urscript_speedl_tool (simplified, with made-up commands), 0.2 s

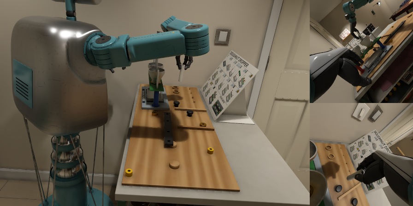R 156 315 1167, 0 100 1, 84 0 55, 10, tips 15 34 124, 22 59 125, 4 60 126. L -181 391 1314, 41 91 -11, -88 42 23, 54, tips 15 -12 125, 21 -81 126, 4 -82 125. Base. Camera 532, 3 41 91, 100 -7 0

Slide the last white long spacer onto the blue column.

right: speedl(in_tool([0.021, -0.164, -0.149, -0.02, -0.02, 0.37]), a=5)
right: rq_move(255)
right: set_thumb([0.000, 0.000, 0.000])
right: set_index([0.000, 0.000, 0.000])
right: set_middle([0.000, 0.000, 0.000])
left: speedl(in_tool([0.000, 0.000, 0.000, 0.00, 0.00, 0.00]), a=5)
left: rq_move(110)
left: set_thumb([0.000, 0.000, 0.000])
left: set_index([0.000, 0.000, 0.000])
left: set_middle([0.000, 0.000, 0.000])
set_base([0.000, 0.000, 0.00])
